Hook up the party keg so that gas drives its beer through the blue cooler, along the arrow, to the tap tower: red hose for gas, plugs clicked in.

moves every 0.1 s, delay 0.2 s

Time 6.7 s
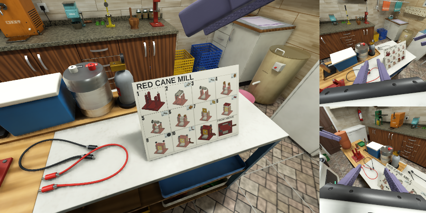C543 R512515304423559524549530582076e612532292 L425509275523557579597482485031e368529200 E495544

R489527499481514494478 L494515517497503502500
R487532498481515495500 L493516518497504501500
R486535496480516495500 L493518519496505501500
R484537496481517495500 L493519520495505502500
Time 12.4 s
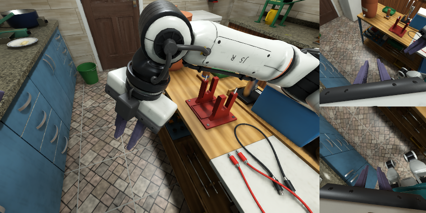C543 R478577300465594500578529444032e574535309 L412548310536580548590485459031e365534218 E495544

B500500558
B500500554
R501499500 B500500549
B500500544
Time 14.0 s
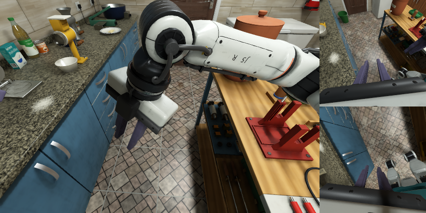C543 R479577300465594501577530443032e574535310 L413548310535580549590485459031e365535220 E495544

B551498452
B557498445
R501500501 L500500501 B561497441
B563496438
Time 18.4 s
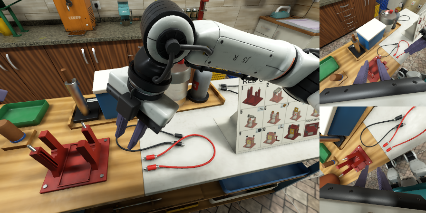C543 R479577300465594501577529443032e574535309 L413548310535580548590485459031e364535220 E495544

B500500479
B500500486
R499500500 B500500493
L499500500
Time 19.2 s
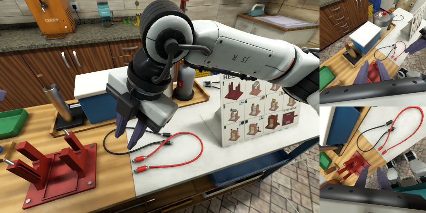C543 R479577300465594501577529443032e574535309 L413548310535580548590485459031e364535219 E495544

R501506500499503500500
R503514499497507501500
R504522498496511501500
R505531498493515502500
R505537499491518503500
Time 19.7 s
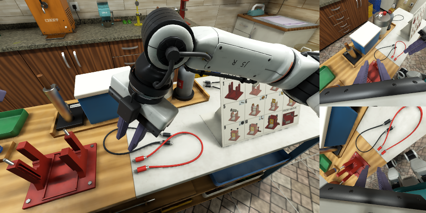C543 R480581300464593501572528437032e576539308 L413548310536580548590485459031e365535219 E495544

R505539500489518505500
R504539501487517506500
R504539503485516505500
R504537506485515504500
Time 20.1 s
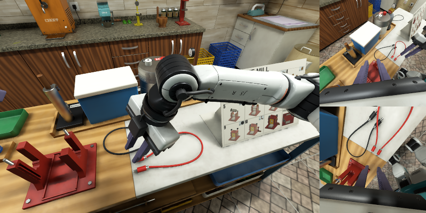C543 R482598300459591497551520417032e585552305 L413548310536580548590485459031e364535219 E495544

R504531506487512504500
R504524505490509503500
R502514503494505501500
R501507502497503500500
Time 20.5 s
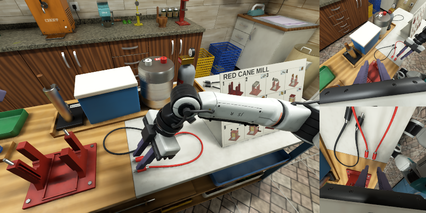C543 R484613302452587487532504405032e591562300 L413548310536580548590485459031e364535219 E495544

hold
hold
hold
hold
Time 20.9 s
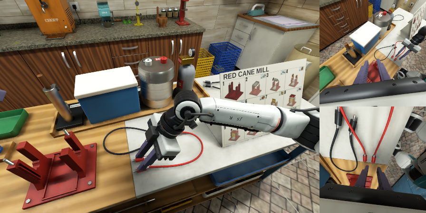C543 R484616303451586485528500404032e591564299 L413548310535580548590485459031e364535219 E495544

hold
R500504500
R500509499500499500500
R500516499
R500521499501499500500
R500522499
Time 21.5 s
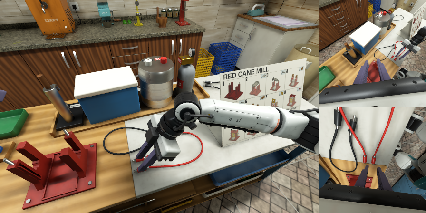C543 R484618303451586485529500404032e591565299 L413548310535580548590485459031e364535219 E495544

R500518500
R501513500
R501507500
R500503500
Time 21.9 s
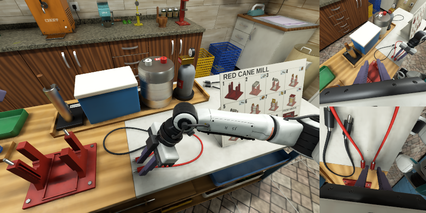C543 R484627302451586485530500405032e591569297 L413548310535580548590485459031e364535219 E495544

hold
hold
hold
R500501500
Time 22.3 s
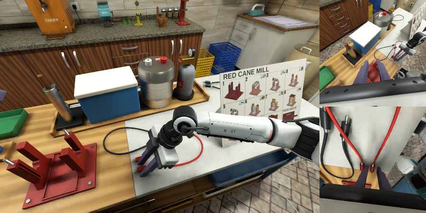C543 R484628302451586485530501404032e591569297 L413548310535580548590485459031e364535219 E495544

R500503500
R500504500
R500504500
R500505500
R500506500
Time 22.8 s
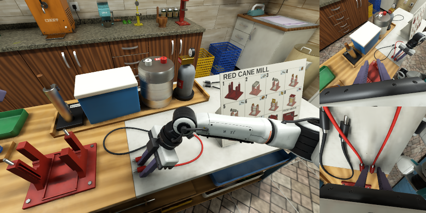C543 R484629302451586485530501405032e591570297 L413548310535580548590485459031e364535219 E495544

R500500500500500500500
hold
hold
hold
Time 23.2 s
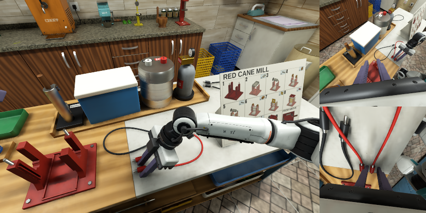C543 R484629302451586485530500405032e591570296 L413548310535580548590485459031e364535219 E495544

hold
hold
R500500500500500500468
hold
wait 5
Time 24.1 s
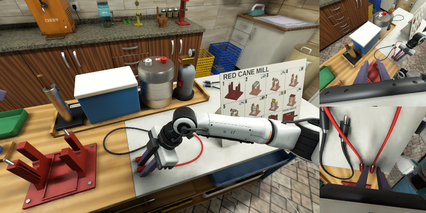C543 R484629302451586485530501405017e591570296 L413548310535580548590485459031e364535219 E495544

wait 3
R500498500
R500493500
R500485500
R500474500
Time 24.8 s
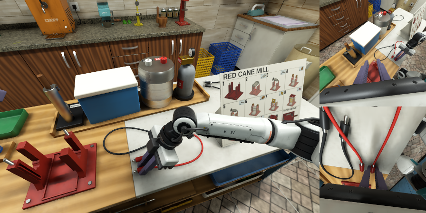C543 R484628302451586485530501405017e591569297 L413548310535580548590485459031e364535219 E495544

R500469500
R500476500
R500487500
hold
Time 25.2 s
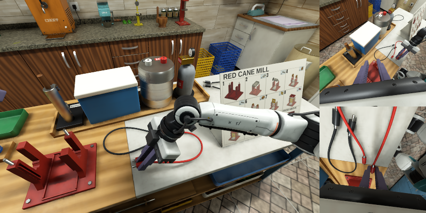C543 R484617302451586485530501404017e591565299 L413548310536580548590485459031e364535219 E495544

hold
R500500500
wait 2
L501501500500501499500
R502499500 L504504498501502497500
R503499501501500500500 L508508496502503494500
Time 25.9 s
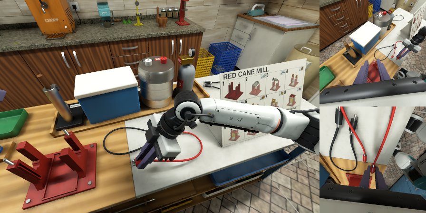C543 R484616302451586485530501405017e591564299 L413548310536580548590485459031e364535219 E495544

R505498501502500500500 L513513494504505490500
R509496501502500500500 L521518493505509486500
R512495502502500500500 L528521493506512484500
R515494503502501500500 L535523495506514485500
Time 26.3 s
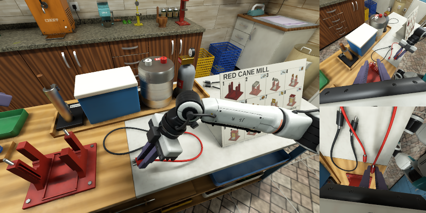C543 R486615303451586487530502405017e594563298 L418553308548573549585476452031e366530207 E495544

R518492503 L541524496505515487500
R519490503500502499500 L548524498503517491500
R520488504499503499500 L551523501502518497500
R522488503497503500500 L552523504500517503500
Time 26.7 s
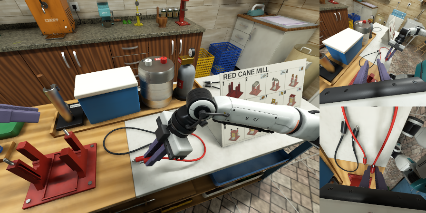C543 R493612304450586490528505404017e600561295 L434563306572557540566465433031e365532209 E495544

R523488503496503500500 L552523505499516508500
R523487503495503500500 L550522506498515514500e512526574
R522488502494503500500 L545522507497514518500e521517578
R521490502494503500500 L539522507496512520500
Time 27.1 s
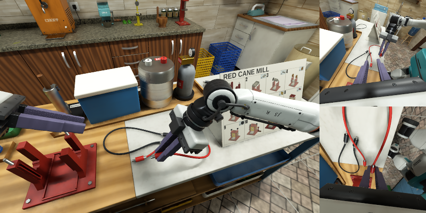C543 R503606305450586489523501403017e608557291 L457574308576562520548468418031e367544237 E495544

R521491501495502500500 L534523505496510522500
R520492500495502500500 L528524505496509524500
R519494500495502500500 L523526504496508525500
R518496500495502500500 L517527503497508525500
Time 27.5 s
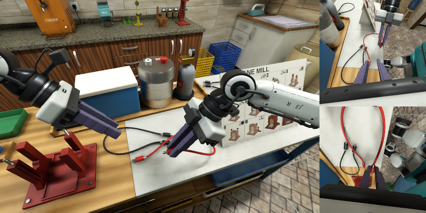C543 R512602306450585484519493402017e615555286 L474584311554584503541476412031e382546269 E495544

R517498499496502500500 L513529502498508524500
R517500498496502500500 L509532501498507525500
R517501497497501500500 L506534501498507526500
R516503498497500500500 L503535500499507525500
